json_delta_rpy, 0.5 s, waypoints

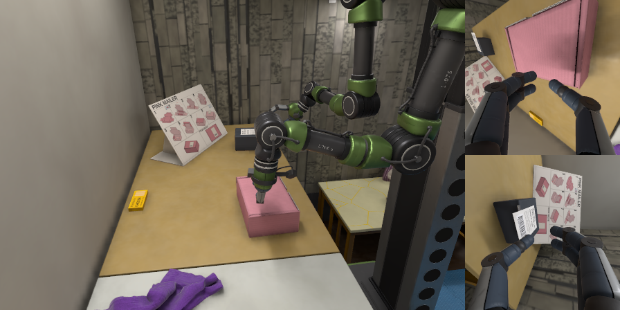R 336 -536 141, 96 -14 -26, 26 -3 97, 25, tips 0 -22 145, 12 20 147, -12 21 147. L 516 95 153, -1 -64 -76, 18 75 -64, 19, tips 0 19 146, 12 -18 147, -12 -18 146. Base. Camera 665 873 643, -9 -90 -43, -99 11 -4

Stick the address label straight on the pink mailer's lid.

{"right": {"position": {"x": 6.6, "y": -3.2, "z": -53.1}, "thumb": {"thumb_x": 0.0, "thumb_y": -0.1, "thumb_z": 0.0}, "index": {"index_x": 0.0, "index_y": -0.1, "index_z": 0.3}, "middle": {"middle_x": 0.0, "middle_y": -0.1, "middle_z": 0.0}}, "left": {"position": {"x": -0.1, "y": 0.0, "z": -0.2}, "grip": 0.16, "thumb": {"thumb_x": 0.0, "thumb_y": -0.1, "thumb_z": -0.2}, "index": {"index_x": 0.0, "index_y": -0.8, "index_z": 0.0}, "middle": {"middle_x": 0.0, "middle_y": -0.8, "middle_z": 0.0}}, "base": {"forward": 0.1, "left": 0.0, "turn_left": 0.0}}
